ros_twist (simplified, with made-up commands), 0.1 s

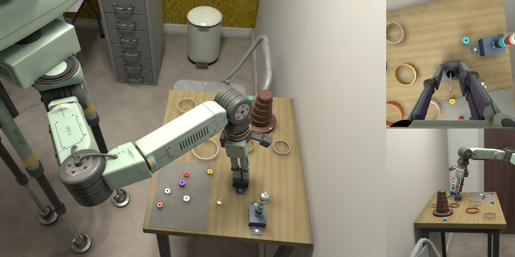R 750 139 68, 22 6 -97, 27 -96 0, 36. Base. Camera 911 -391 875, -34 54 -77, 84 54 1

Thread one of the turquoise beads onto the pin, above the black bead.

twist: {linear: {x: 0.041, y: 0.018, z: 0.027}, angular: {x: -0.08, y: 0.27, z: 0.52}}
gripper: {position: 0.036}
cmd_vel: {linear: {x: 0.000, y: 0.000}, angular: {z: 0.00}}
